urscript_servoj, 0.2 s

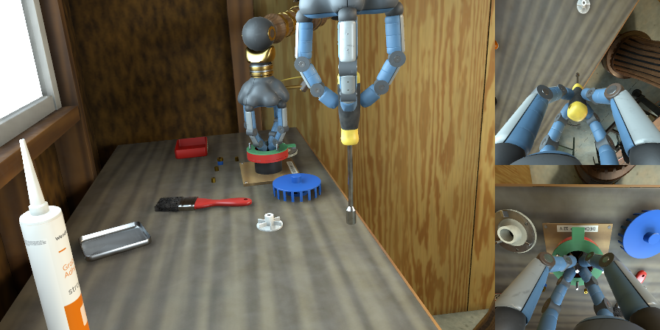R joints 62 68 -102 105 65 -85 7, 625 -314 1026, 0 0 -100, 77 63 0, 12, tips 0 -16 178, 16 1 178, 0 16 178, -16 -1 178. L joints 55 100 -98 116 95 -78 127, 617 249 1250, 0 0 -100, -38 -92 0, 26, tips 0 23 177, 22 0 178, 0 -23 178, -21 0 177. Torso joints 565. Base. Camera 863 868 1383, -14 -94 -32, -98 18 -9
servoj([1.0825, 1.1785, -1.7767, 1.8283, 1.1349, -1.4817, 0.1208]) # right
rq_move(239) # right
set_thumb([0.000, -0.016, 0.178]) # right
set_index([0.016, 0.001, 0.178]) # right
set_middle([0.000, 0.016, 0.178]) # right
set_ring([-0.016, -0.001, 0.178]) # right
servoj([0.9555, 1.7483, -1.7173, 2.0164, 1.6647, -1.3580, 2.2153]) # left
rq_move(221) # left
set_thumb([0.000, 0.023, 0.177]) # left
set_index([0.022, 0.000, 0.178]) # left
set_middle([0.000, -0.023, 0.178]) # left
set_ring([-0.021, 0.000, 0.177]) # left
set_torso([0.565])
set_base([0.000, 0.000, 0.0000])

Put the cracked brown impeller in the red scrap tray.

servoj([1.0843, 1.1803, -1.7745, 1.8325, 1.1367, -1.4837, 0.1217]) # right
rq_move(255) # right
set_thumb([0.000, -0.004, 0.171]) # right
set_index([0.000, 0.000, 0.168]) # right
set_middle([0.000, -0.002, 0.167]) # right
set_ring([0.001, 0.000, 0.167]) # right
rq_move(240) # left
set_thumb([0.001, 0.007, 0.168]) # left
set_index([0.006, -0.003, 0.170]) # left
set_middle([0.001, 0.001, 0.163]) # left
set_ring([-0.006, 0.001, 0.169]) # left
set_base([0.000, 0.000, 0.0002])
